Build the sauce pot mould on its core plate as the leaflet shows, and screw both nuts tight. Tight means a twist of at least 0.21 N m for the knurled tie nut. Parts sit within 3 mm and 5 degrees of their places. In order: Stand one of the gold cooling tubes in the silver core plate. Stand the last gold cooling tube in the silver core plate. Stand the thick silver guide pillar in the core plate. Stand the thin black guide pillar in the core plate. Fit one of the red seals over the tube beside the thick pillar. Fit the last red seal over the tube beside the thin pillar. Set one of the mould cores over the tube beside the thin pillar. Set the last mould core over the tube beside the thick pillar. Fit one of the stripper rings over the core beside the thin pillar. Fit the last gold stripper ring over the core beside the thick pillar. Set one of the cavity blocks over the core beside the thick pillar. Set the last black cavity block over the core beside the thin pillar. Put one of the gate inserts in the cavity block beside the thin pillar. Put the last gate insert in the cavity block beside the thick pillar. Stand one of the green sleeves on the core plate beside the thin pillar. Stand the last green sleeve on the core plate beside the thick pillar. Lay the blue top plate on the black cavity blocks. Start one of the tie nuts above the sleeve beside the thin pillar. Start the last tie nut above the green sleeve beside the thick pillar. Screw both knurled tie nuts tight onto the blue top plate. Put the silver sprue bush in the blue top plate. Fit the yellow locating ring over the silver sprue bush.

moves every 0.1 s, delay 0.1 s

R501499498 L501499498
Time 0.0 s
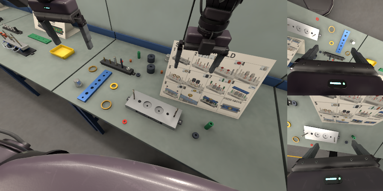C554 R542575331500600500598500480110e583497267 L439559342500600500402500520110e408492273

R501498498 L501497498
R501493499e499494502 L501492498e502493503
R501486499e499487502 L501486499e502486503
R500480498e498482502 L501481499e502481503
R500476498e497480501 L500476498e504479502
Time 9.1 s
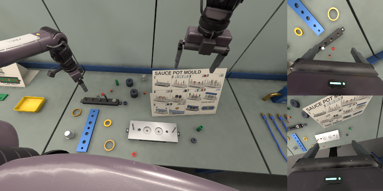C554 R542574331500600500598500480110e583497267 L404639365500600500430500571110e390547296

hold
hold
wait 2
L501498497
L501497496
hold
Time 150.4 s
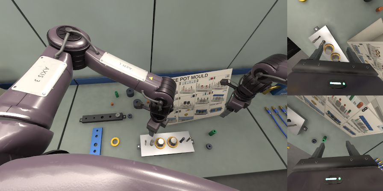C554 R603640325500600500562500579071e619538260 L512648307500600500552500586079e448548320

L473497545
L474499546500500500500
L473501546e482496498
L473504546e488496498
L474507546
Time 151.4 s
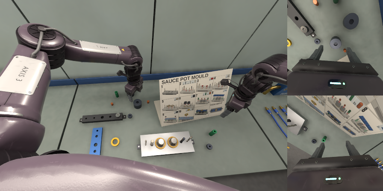C554 R603640325500600500562500579071e619538259 L483654359500600499553501585079e431547319

L478517541
L482516534
L486515525
L492513514
L496509505
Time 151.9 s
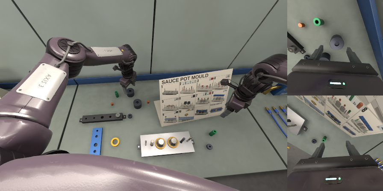C554 R603640325500600500562500579071e619538259 L473663378500600499553501585079e441556320

L497505500501500500500
L498503498
hold
L499500499
hold
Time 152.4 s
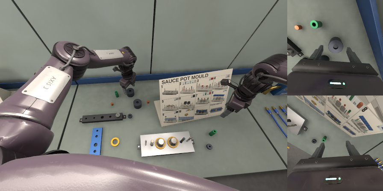C554 R603640325500600500562500579071e619538259 L473666379500600499553500585079e443559320

hold
hold
hold
L498498497
hold
hold
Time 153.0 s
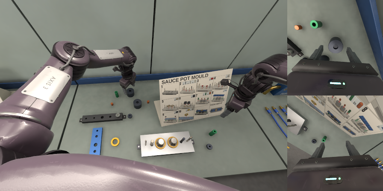C554 R603640325500600500562500579071e619538259 L473666379500600500553500585079e442559320

hold
Re498496505 L500505498
L500511498
L499515498e514519496
L499517498e514521496
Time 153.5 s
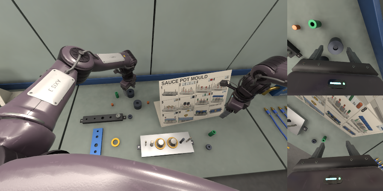C554 R603642325500600500562500579071e619539260 L473671379500600499553501585079e445562319

L498513498e512517496
L498508498e511512497
L499504498
L499502498
L499501497
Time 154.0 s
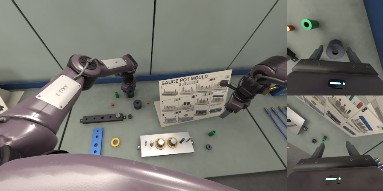C554 R603641325500600500562500579071e619539259 L473677379500600499553501585079e448569318

hold
hold
hold
L498498498500500500466
hold
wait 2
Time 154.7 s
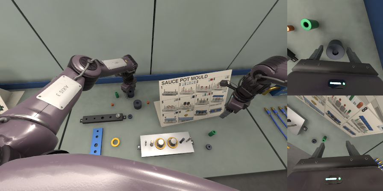C554 R603642325500600500562500579071e619539260 L473677379500600499553501585079e449569318

hold
hold
hold
hold
L499495496
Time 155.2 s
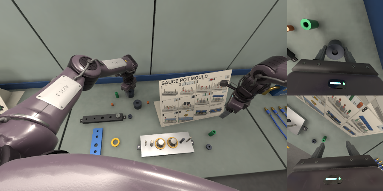C554 R603642325500600500562500579071e619539260 L473677379500600499553500585055e448569318

L500486494
L504475490
L508468481
L513464472
L517463466500501500500
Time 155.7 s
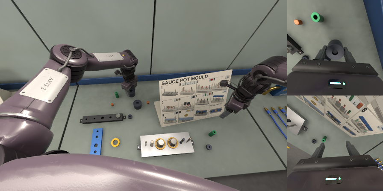C554 R603642325500600500562501579071e619539259 L476667373500600500553500585055e440561319

L520466462
L521470460
L522474459
L523477457499501500500
L523480455e502490501
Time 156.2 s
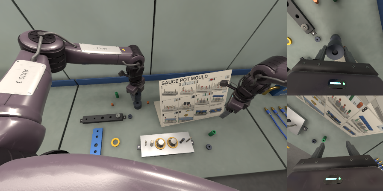C554 R603642325500600500562501579071e619539259 L488651353500600500554500584055e430551319

L523484454e506491501
L523487453
L523489453500501500500
L524491453e521490502
L523496452e526492502
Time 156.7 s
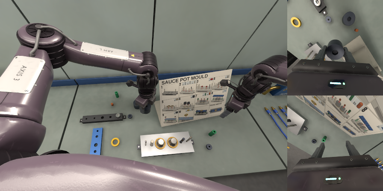C554 R603641325500600500562500579071e619538259 L502643328500600500555500584055e433547319

L522499452e525501502
L522502452e528507501
L522506453499501500500e531511500
L520511455e533515498
L517516461500501499500e530516497
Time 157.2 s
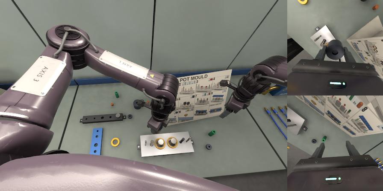C554 R603641325500600500562500579071e619539260 L515646302499600500555501583055e448548320

L512521471e523517496
L506521483e516517496
L502518493e509513497
L499513498e505508498
L498507499e502504499
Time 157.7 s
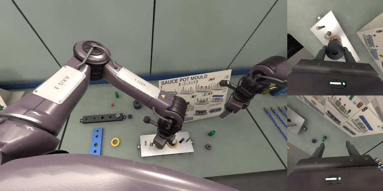C554 R603642325500600500562500579071e618539260 L520658291500600500556500583055e460557319

L499503499
L499501499
hold
hold
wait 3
L499498500
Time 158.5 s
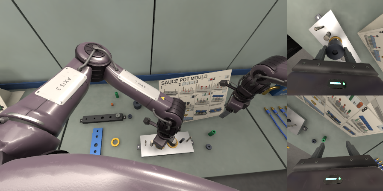C554 R603642325500600500562500579071e619539260 L521660291500600500556500583055e460558318

hold
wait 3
L499499499
L499501499
L499502499
L499503499
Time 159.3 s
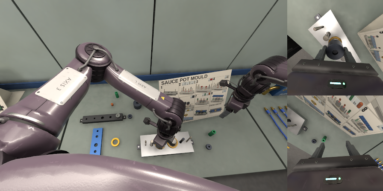C554 R603642325500600500562500579071e619539260 L521661291500600500556500583055e460559318

L499503499
L499503499
L498503499
L498503499
L499502499
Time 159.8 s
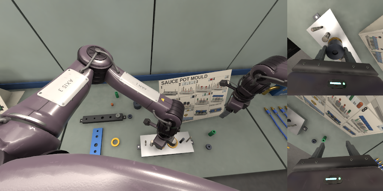C554 R603642325500600500562500579071e618539260 L521664291500600500556500583055e461561318

L499502499
L499502499
L499503499
L499503499
L499503499
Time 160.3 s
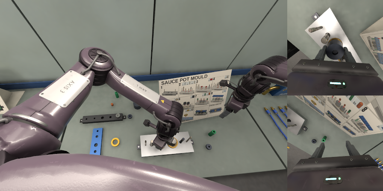C554 R603642325500600500562500579071e618539260 L521666291500600500556500583055e461562318

L499502499
L499498499
hold
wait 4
L498499499500500500523
hold
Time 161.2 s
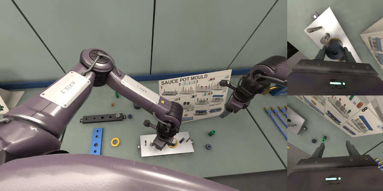C554 R603642325500600500562500579071e619539260 L521667291500600500556500583055e461563318

hold
hold
hold
L499500499
L499499499
L499492499
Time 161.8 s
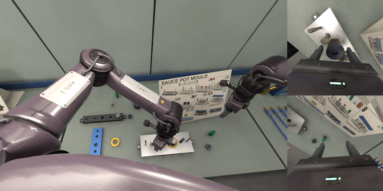C554 R603642325500600500562500579071e619539260 L521667292500600500556500583078e461563318

L499483500
L496473503
L493467508
L486469519
L480474530500499500500
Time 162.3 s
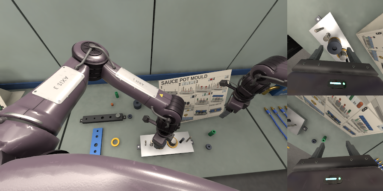C554 R603642325500600500562500579071e618539260 L519656293500600500556500583078e457557319

L476482537
L475491540e470488501
L476500541500499501500e476493500
L477506541e478497500
L477511541e483500499
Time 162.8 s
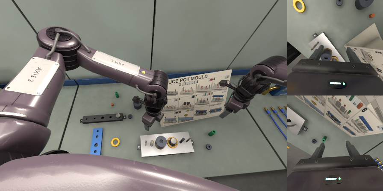C554 R603642325500600500562500579071e619539260 L508649314500600500555500584078e441549320

L478513541
L479514541500499500500
L480515541
L480517541501499499500
L480517539
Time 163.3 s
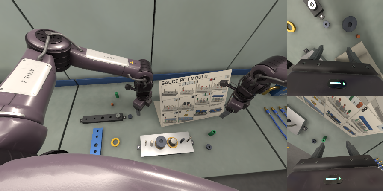C554 R603642325500600500562500579071e619539260 L496656337499600499554501584078e434551319

L483516534501499500500
L487514527
L492512517
L495509508
L497507502
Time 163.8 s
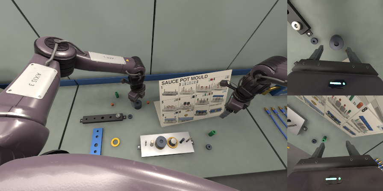C554 R603642325500600500562500579071e619539260 L488665354500600500553500585078e435556319

L498504500
L499501499
hold
hold
hold
L499505499e508501501
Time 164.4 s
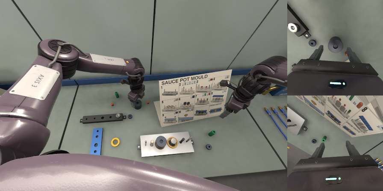C554 R603642325500600500562500579071e619539260 L487667355500600500553500585078e435557319

L499511500e509505500
L499515500
L498517500
L498514499
L499508499
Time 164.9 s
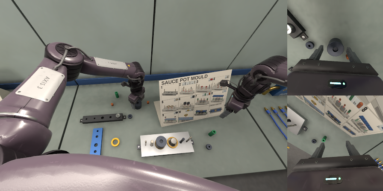C554 R603641325500600500562500579071e619539260 L487674355500600500553500585078e438560319

L499505499
L499502499
hold
L499500499
hold
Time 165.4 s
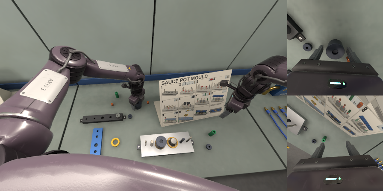C554 R603641325500600500562500579071e619539260 L487677355500600500553500585078e439562319

hold
hold
L499499498500500500466
hold
hold
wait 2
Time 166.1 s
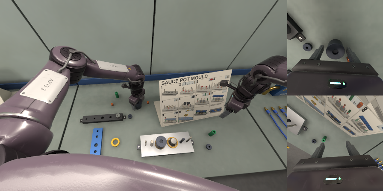C554 R603641325500600500562500579071e619539260 L487677355500600500553500585069e439562319

hold
hold
hold
L499495498
L501488494
L506479487
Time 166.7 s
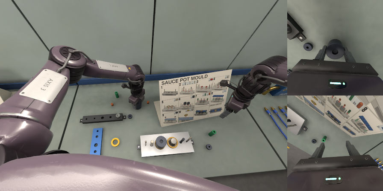C554 R603641325500600500562501579071e619539259 L487676354500600500553500585056e439562319

L511472476
L515469467
L518468463
L521469461e504486501
L522470461499499500500e509486502
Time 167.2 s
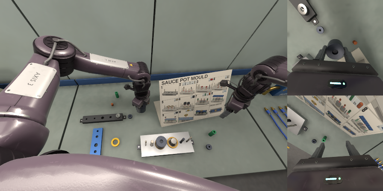C554 R603641325500600500562500579071e619539260 L496661339500600501553500585056e435555319

L524471461e512488502
L526473460e518490501
L528478460
L531482461
L534487461
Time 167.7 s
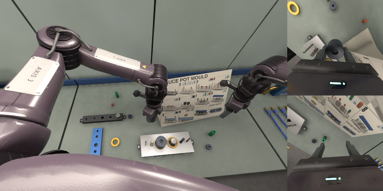C554 R603641325500600500562500579071e619539260 L511648318500600500552500585056e442549320

L536494461
L536501463
L537508464
L532513469
L524517476e530512489
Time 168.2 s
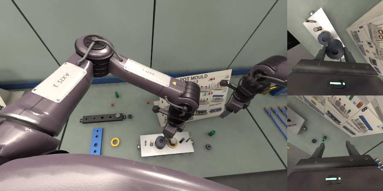C554 R603641325500600500562500579071e618539260 L532649298499600500552501585056e464553318

L514518485e521512491
L505517493e512511494
L500513497e505507497
L498508500
L499503499
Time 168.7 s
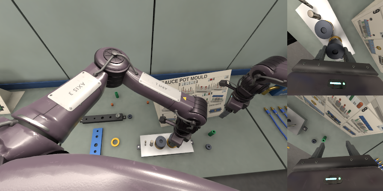C554 R602642325500600500562500579071e618539260 L538659293500600500552501585056e474559314

L499500499
L499499499
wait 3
L498498499
L499499499
L499501499
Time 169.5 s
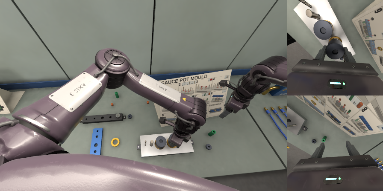C554 R603642325500600500562500579071e618539260 L538660293500600500552501585056e474560314

L499502499
L499502499
L499502499
L499502498
L499502498
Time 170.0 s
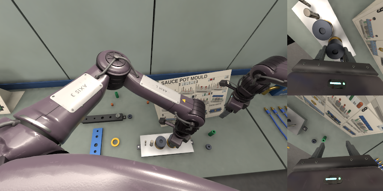C554 R603642325500600500562500579071e618539260 L538663293500600500552501585056e474561313

L499503499
L498503499
L498502499
L499502500
L499502500
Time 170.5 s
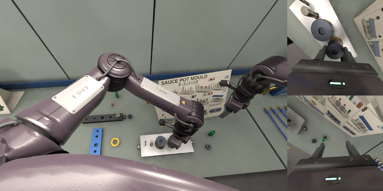C554 R602642325500600500562500579071e618539260 L538665293500600500552501585056e475563313

L499502499
L499503499
L498503499
L499498499
hold
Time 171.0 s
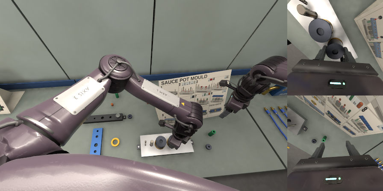C554 R603642325500600500562500579071e618539260 L538667293500600500552500585056e475564312

hold
hold
hold
hold
L498498499500500500513
L498499499
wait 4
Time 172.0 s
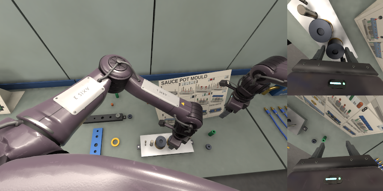C554 R603642325500600500562500579071e618539260 L538667293500600500552500585069e475564313

hold
L499494499
L499485499
L493478504501499499500
L484474510
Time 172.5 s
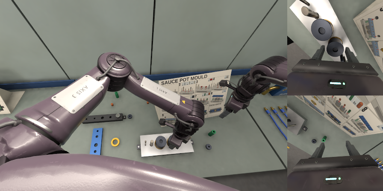C554 R603642325500600500562500579071e618539260 L537663293500600500552500585069e475563313

L475474517499498499500
L466478524498497499500
L461482528498497498500
Re499501502 L461485529498497497500e450486508
L462488531499497497500e452487504
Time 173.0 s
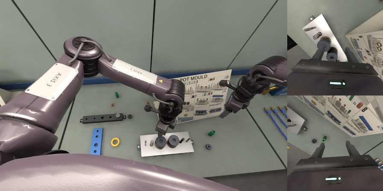C554 R603642325500600500562500579071e618539260 L521651305503600498548500588069e455555319

L462492532499498497500e453490500
L464497534498498497500
L466501537498497498500
L471506540499497498500
L477511542499497497500
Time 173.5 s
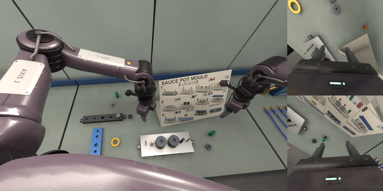C554 R603642325500600500562500579071e619539260 L502649325509600496543500590069e430550319

L486516544499497497500
L495520544499497497500
L504523542499497497500e524512505
L512525540500497498500
L516523535501497499500
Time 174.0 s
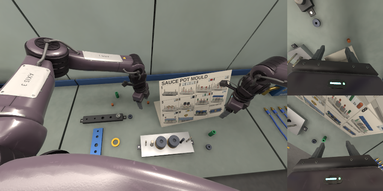C554 R603642325500600500562500579071e619539260 L498660350515599493538500592069e430556319

L517521527501498500500
L513516518501498500500
L507512509
L502509502
L500505500
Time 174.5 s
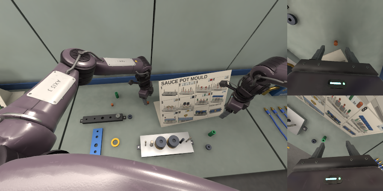C554 R603642325500600500562500579071e619539260 L505671361515599494535500594069e446564319

L499502499500500500500
hold
hold
hold
hold
hold
